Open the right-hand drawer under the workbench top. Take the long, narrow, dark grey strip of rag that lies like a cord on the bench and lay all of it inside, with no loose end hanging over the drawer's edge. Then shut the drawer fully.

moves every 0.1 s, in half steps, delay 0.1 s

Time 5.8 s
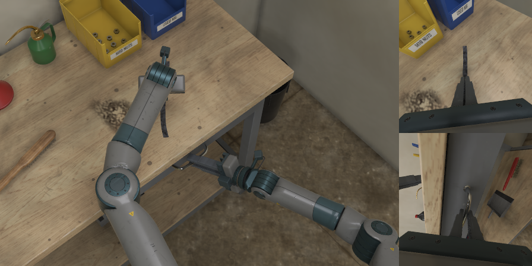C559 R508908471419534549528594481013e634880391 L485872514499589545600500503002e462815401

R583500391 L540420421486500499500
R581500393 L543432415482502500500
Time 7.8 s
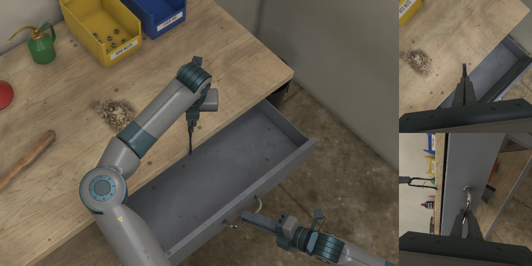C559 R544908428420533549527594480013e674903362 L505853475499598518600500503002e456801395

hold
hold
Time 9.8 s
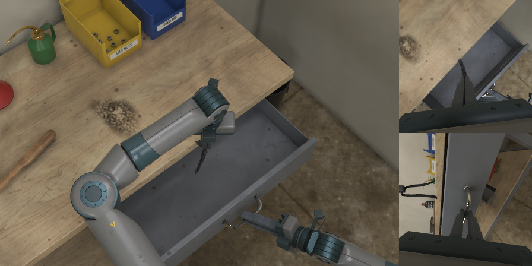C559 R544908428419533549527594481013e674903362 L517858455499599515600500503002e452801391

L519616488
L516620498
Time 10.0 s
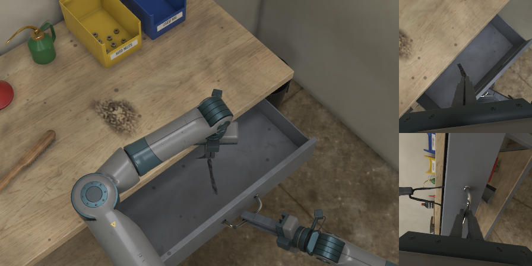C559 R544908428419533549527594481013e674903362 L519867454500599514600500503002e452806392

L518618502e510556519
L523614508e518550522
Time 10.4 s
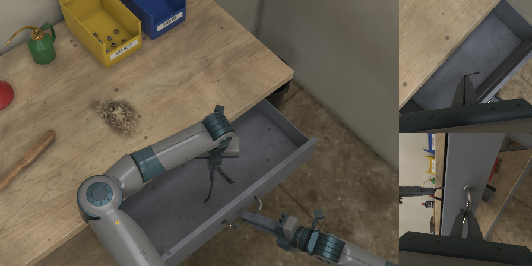C559 R544908428419533549527594481013e674903362 L522887456500599513600500503002e454814395

L538602516
L542600518
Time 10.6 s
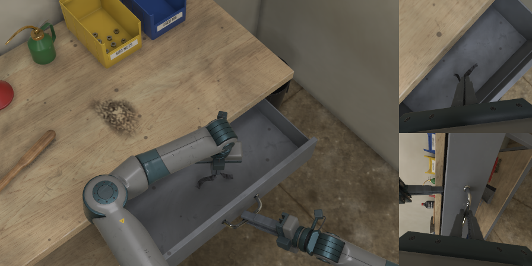C559 R544908428419533549527594481013e675903362 L525895457500599513600500503002e456819398

L544596519
L538584516e543544528
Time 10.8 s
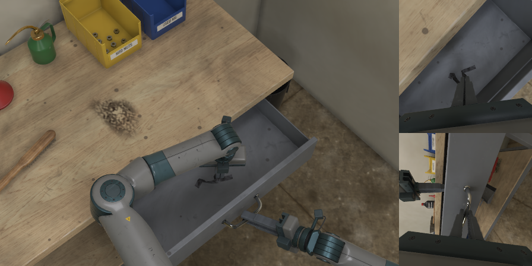C559 R544908428419533549527594481013e675903362 L528904459500599513600500503002e460823400

L532568513
L521548506
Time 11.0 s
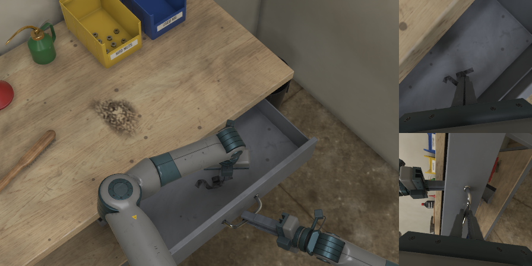C559 R544908428419533549527594481013e675903362 L531910460500599513600500503002e463826402

L510530503502500500528
L504516500
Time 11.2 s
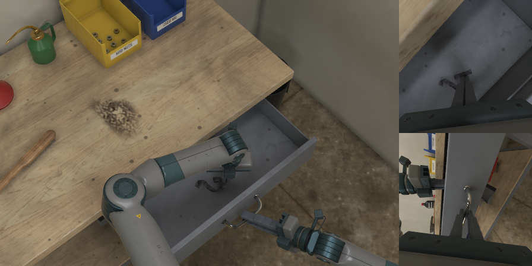C559 R544908428419533549527594481013e675903362 L532913461500599514600500503002e464827403

hold
hold
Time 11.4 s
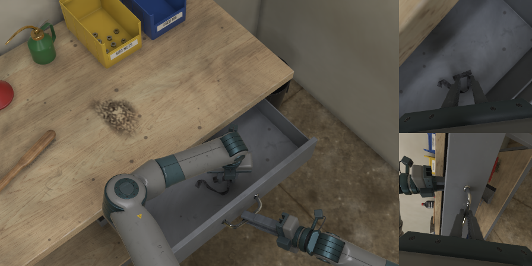C559 R544908428419533549527594481013e675903362 L533914461500599514600500502030e464828403

L500494496
L500476496
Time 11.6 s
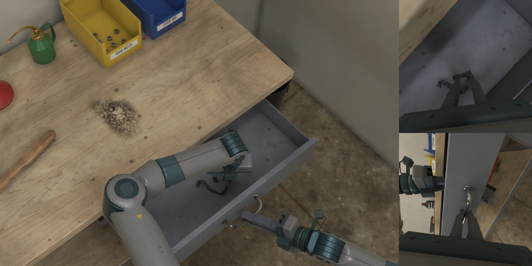C559 R544908428419533549527594481013e675903362 L533915461500599514600500502030e464828403

L497452494
L495418490
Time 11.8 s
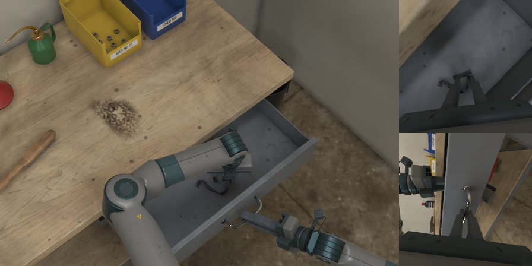C559 R544908428419533549527594481013e675903362 L532912461500599514600500503030e464827403

L491392487500500500504e487446491
L486374485e487434489
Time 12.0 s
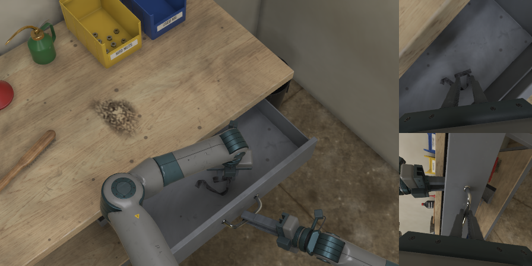C559 R544908428419533549527594481013e675903362 L532904460500599515600499503034e462823402

L482368480500500500513
L475366473
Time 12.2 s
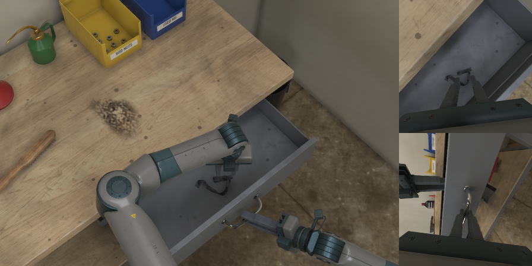C559 R544908428419533549527594481013e675903362 L531896459500599515600499503047e461820401

L468370463498500500521
L457376454
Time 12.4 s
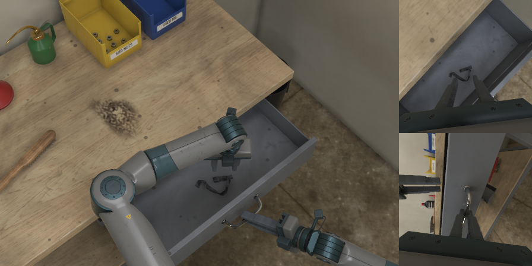C559 R544908428419533549527594481013e675903362 L528883456500599515600499503068e457812398

L450382447498500502522e455446459
L443388442e453446453
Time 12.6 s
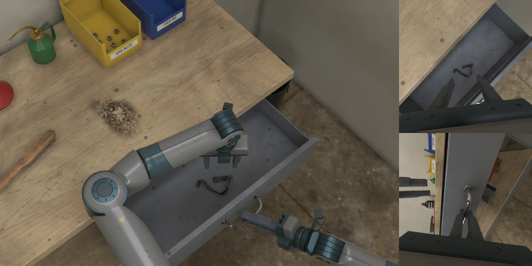C559 R544908428419533549527594481013e675903362 L524873452500599514600500503090e454808394

L443394442500500500510
L452412449
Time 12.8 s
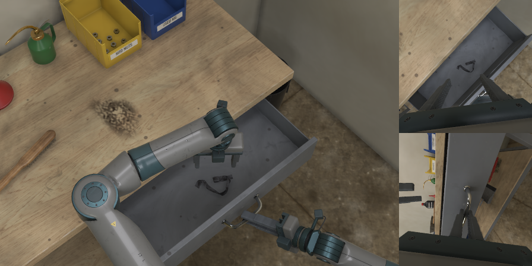C559 R544908428419533549527594481013e675903362 L521866449500599515600500503101e451806392

L464434460
L479462474
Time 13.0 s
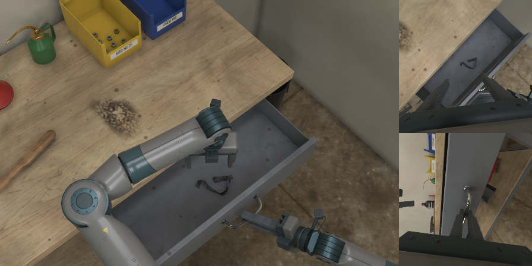C559 R544908428419533549527594481013e675903362 L517859445500599515600499503100e447802388

L491480487
hold
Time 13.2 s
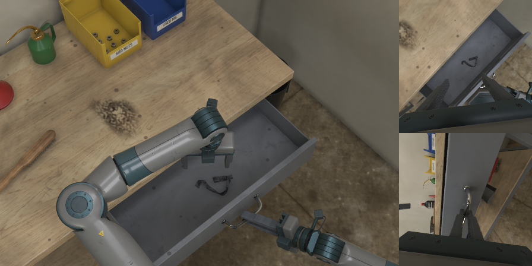C559 R544908428419533549527594481013e675903362 L515856443500599515600499503100e445801386

hold
hold
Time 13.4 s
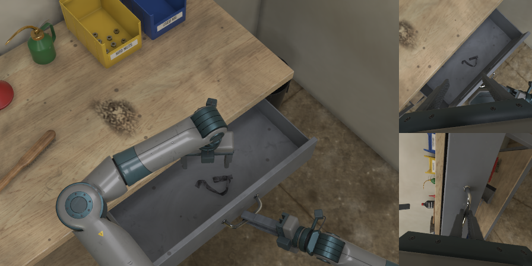C559 R544908428419533549527594481013e675903362 L515856443500599514600499503100e445801385

R483500508
R467500528
R444500558e448468562
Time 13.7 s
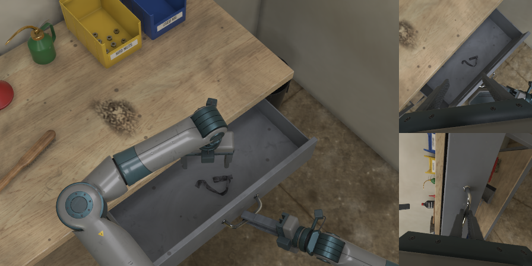C559 R544908428419533548527594481013e674903362 L515856443500599514600500503100e445801385

R424500582
R412500596
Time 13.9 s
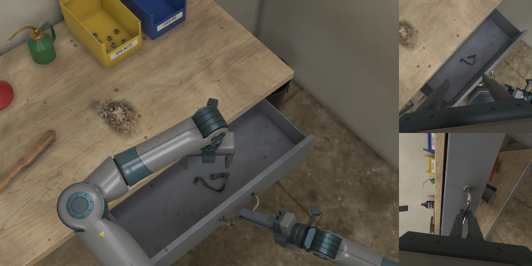C559 R539908433419533548527594480013e668900368 L515856443500599514600500503100e445801385

R408500602 L498500498
R408500602
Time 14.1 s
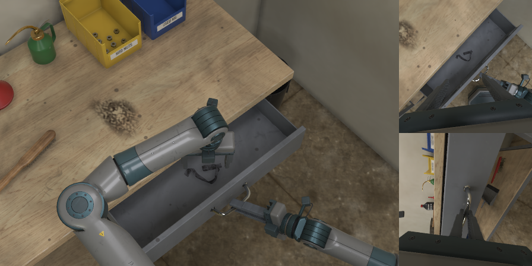C559 R532908442419533548527594481013e661897375 L515856443500599514600500503100e445801385

R410500600
R410500602
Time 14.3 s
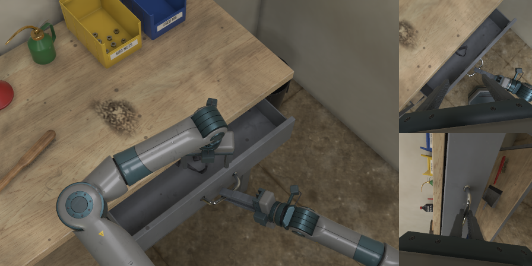C559 R525908451418533548526594481013e653893381 L515856443500599514600500503100e445801385

R410500600 L500498498
R412500598
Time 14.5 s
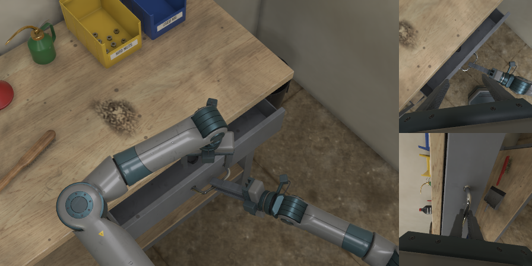C559 R518908459418532547526595481013e644887386 L515856443500599514600500503100e445801385

R415502593
R432500576
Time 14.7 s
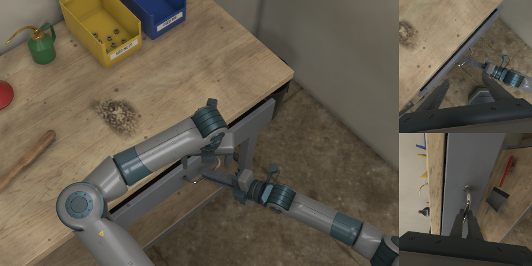C559 R512908466418532547526595481013e640883389 L515856443500599514600500503100e445801385

R448500556
R464502536
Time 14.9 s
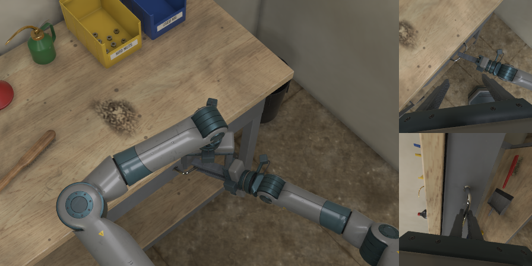C559 R506908473418532547526595481013e631875394 L515856443500599514600500503100e445801385

R473500527
R480500518
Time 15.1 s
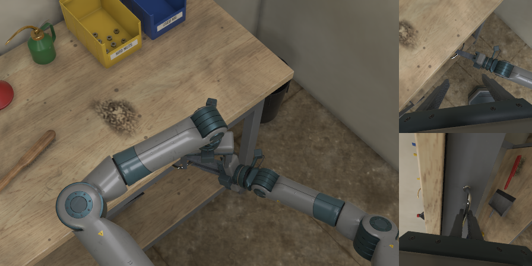C559 R503908477418532547526595481013e625867397 L515856443500599514600500503100e445801385

R487500509503500492523
R492500501
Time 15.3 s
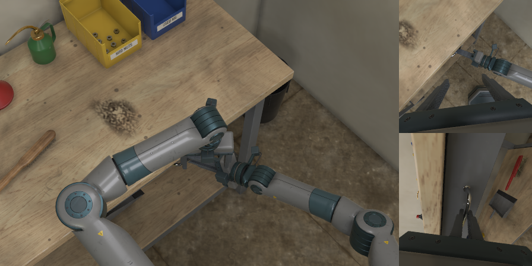C559 R501908480418532548526595481013e622864398 L514856443500599514600500503100e445801385

R498496500503500494500
hold
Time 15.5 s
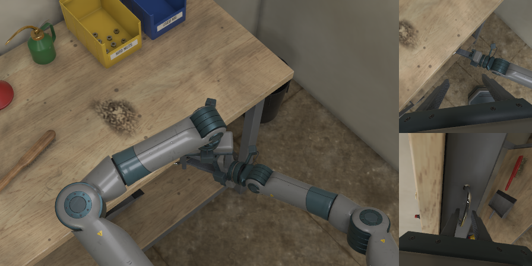C559 R499908479419534547528594482036e621863398 L514856443500599514600499503100e445801385

R506496495 L502498498
R519492488 L502498500
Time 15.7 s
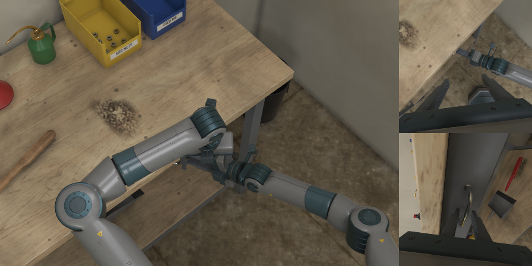C559 R499908480419534547529594482036e620863398 L514856443500599514600499503100e445801385

R528488477500500500504 L500498498
R548480463
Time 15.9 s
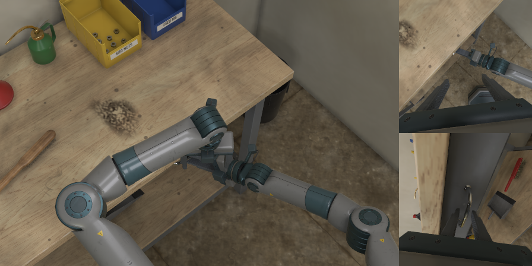C559 R501908479419534548529594482036e624865397 L514856443500599514600499503100e445801385

R567472449500500500520
R582470437
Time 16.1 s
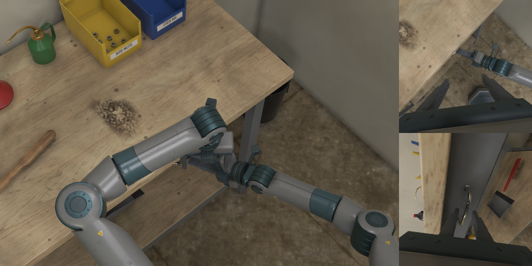C559 R503907477419535547529594482040e626868397 L514856443500599514600499503100e445801385

R585472429502500502510 L504498498
R575478434
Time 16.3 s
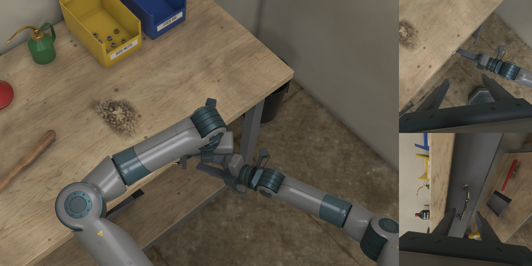C559 R511904472419535548530594482070e640877393 L514856443500599514600499503100e445801385

R558484443
R538490460
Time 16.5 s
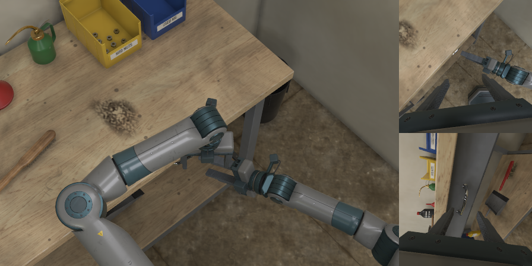C559 R518903467419534548529594482070e647880390 L515856443500599514600499503100e445801385

hold
hold
